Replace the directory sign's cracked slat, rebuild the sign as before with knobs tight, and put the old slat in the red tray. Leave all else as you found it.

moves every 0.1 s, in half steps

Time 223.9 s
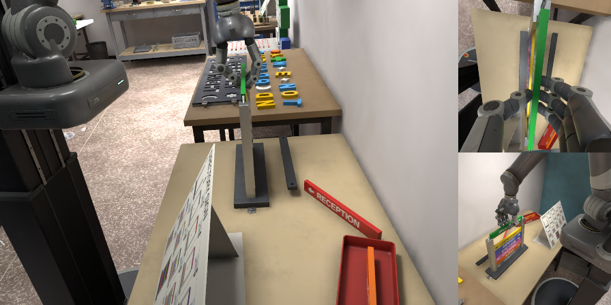C528 R502572495512599501599488500006t500485675i530515677m500514677r470513678e425435479

hold
R498524500
R498550500
R500560500
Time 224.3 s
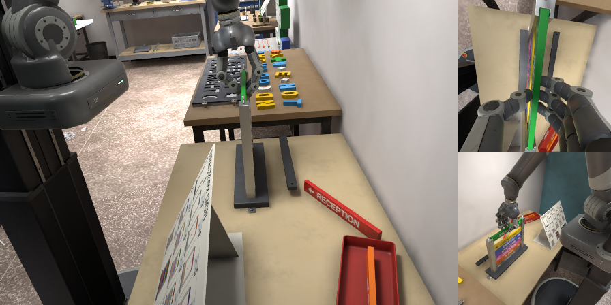C528 R502580495512599501599488500006t500485675i530515677m500514677r470513678e428437481

R500554502
R498540500500500498500
R498526498t500518492i500489496m500491497r500488495e513512515
R498514500t500506498i500496499m500497499r500496499
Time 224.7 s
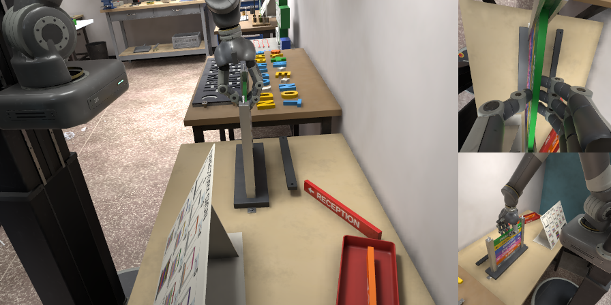C528 R502588496513599500599487500007t500485675i530515677m500514677r470513678e433441485

Rt500499500i500501500m500501500r500501500
Rt500498500i500502500m500502500r500502500
Rt500497500i500503500m500503500r500503500
Rt500496500i500504500m500504500r500504500
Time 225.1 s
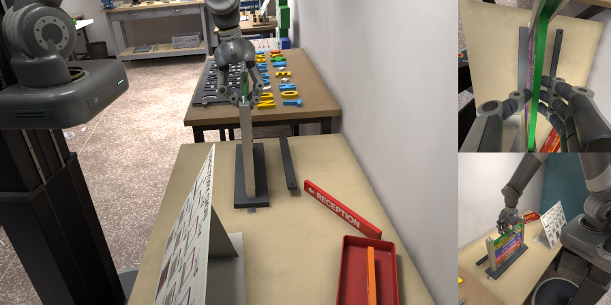C528 R502588496513599500599487500012t500482675i530518678m500517677r470515678e434441485

Rt500493500i500506500m500506500r500509500
Ri500504500
Ri500503500r500505499
Rr500502500
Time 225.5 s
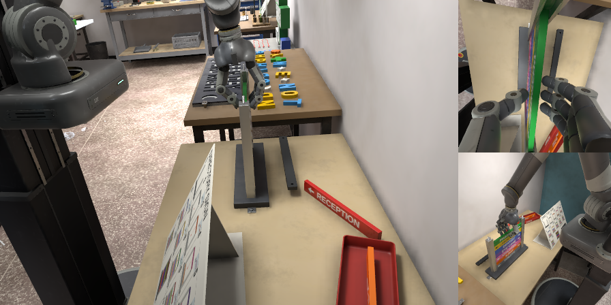C528 R502588496513599501599487500023t500476675i530522678m500522677r470523678e434441485

Rt500499501m500501501
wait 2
R500468500
R504434496t500498500i500502501m500502500r500501500
R517410481500494500500
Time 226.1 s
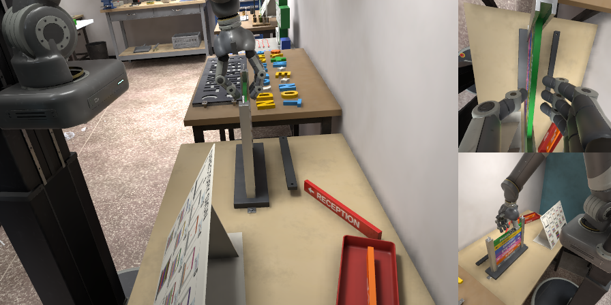C528 R503581495513599501599487500025t500475676i530523678m500523678r470524678e429438483

R534402464500490502500i500502500
R551404450500488502500
R560418440498486502500
R567460429498484502500
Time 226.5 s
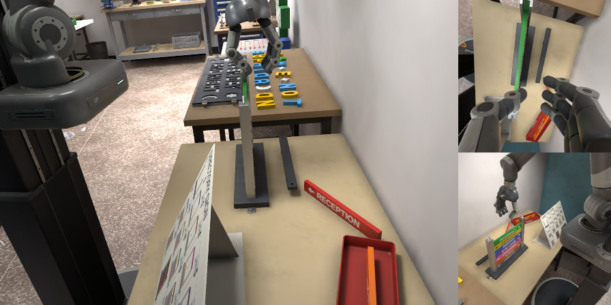C528 R514559483512599502599487511029t500473676i530525678m500525678r470524678e425433472

R573510425500482500500
R571558429500482500500
R562586438500484500500e591548508
R556598442500486500500e594554502
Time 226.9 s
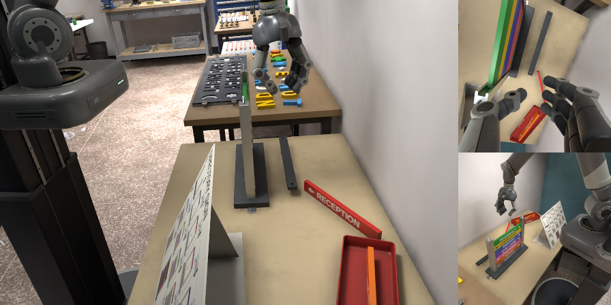C528 R528573468510599503597489523029t500473676i530525678m500525678r470524678e442440472

R554598444500488498500
R554598442500488498500
R554598442500486498500
R554598444500486498500
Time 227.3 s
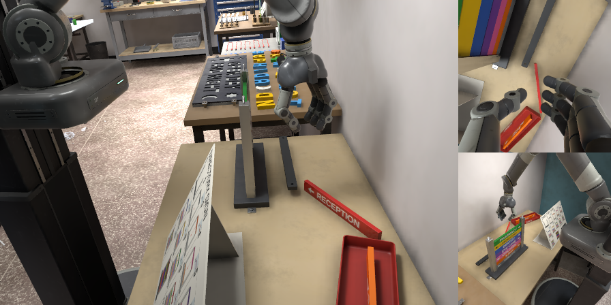C528 R540594456509599504594490533029t500473676i530525678m500525678r470524678e462455467

R554598444500486498500
R554598442500488498500
R552598444500488498500
R551600448500486496500
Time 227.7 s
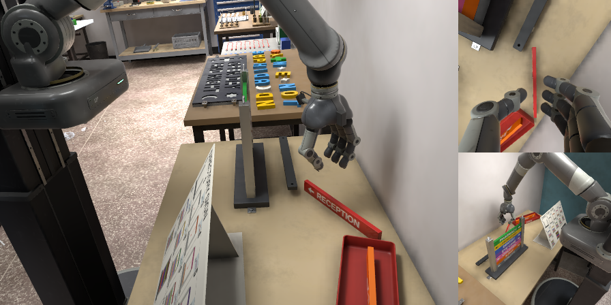C528 R552616444508600505590491542029t500473676i530525678m500525678r470524678e478473458

R545598453500488496500
R528584470
R513564489502498498500e521554489
R504534500e510528497
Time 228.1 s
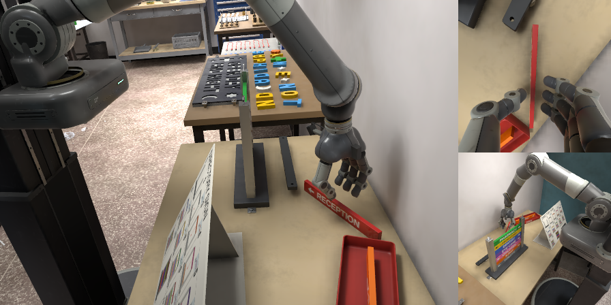C528 R557632438508599506588490547029t500473676i530525678m500525678r470524678e486490451

R500512500
hold
hold
R498526500498500498500
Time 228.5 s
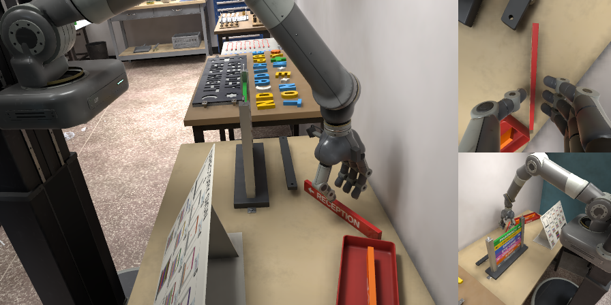C528 R558633438509599506588489546029t500473676i530525678m500525678r470524678e487491451

R498552500t500504500i500496500m500496500r500496500
R498558500t500505499i500498500m500497499r500497499
R502546500t500513496i500494499m500493498r500493498
R498526500t500505500i500494500m500494500r500495500
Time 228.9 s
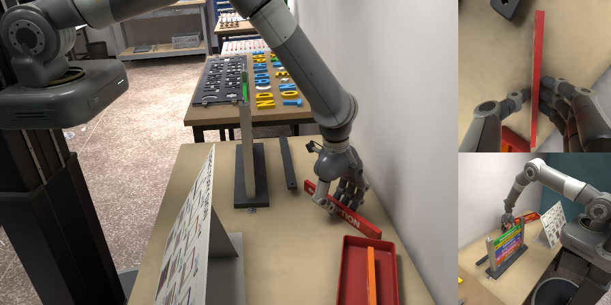C528 R557645438509599505588489546017t500480674i530521678m500520677r470520677e489499451

R498506500500498498500t500504501m500496501
R500498500t500501502m500497501r500497501
Rt500503501i500496500m500495500r500496500
Rt500502500i500499500m500498500r500499500
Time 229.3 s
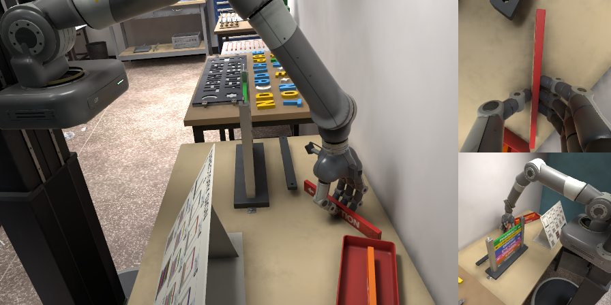C528 R557645438510599505587489547011t500482676i530517678m500516678r470516678e489500450

Rt500513494i500493497m500492497r500493497
Rt500523488i500488495m500488495r500488495
R500494500t500526486i500486494m500486493r500486494
R500466500t500526487m500485494r500486495
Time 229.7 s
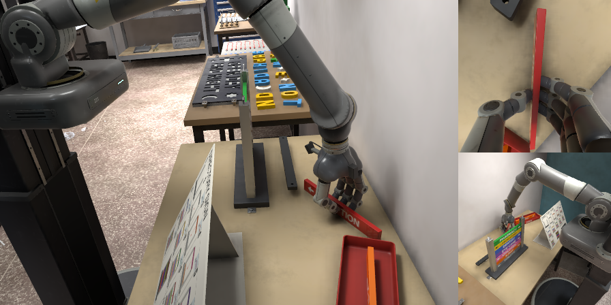C528 R557644438510599505587489547006t500485674i530514677m500514677r470514677e489499450

R498434502t500528485i500485494m500484493r500485494
R493412509500502500500t500528484
R483402517500506502500m500483493r500484493
R466398534500510502500
